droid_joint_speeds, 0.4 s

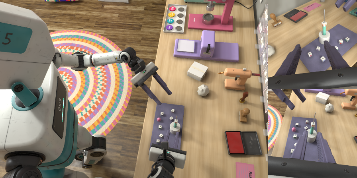R joints 35 31 -31 99 -103 65 -36, 537 -46 144, 30 78 -55, 93 -36 0, 25. L joints 12 33 -10 112 -115 63 -28, 531 151 121, 55 -64 -53, -76 -65 1, 63. Torso joints 332. Base. Camera 426 -428 1111, -3 55 -84, 99 -9 -9

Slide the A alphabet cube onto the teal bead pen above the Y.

[-0.38, 0.39, 0.33, 0.52, 0.06, -0.18, 0.28, 0.80, -0.13, -0.37, -0.19, 0.02, -1.09, -0.15, 0.69, 0.74, 0.000, 0.000, 0.000, 0.000]
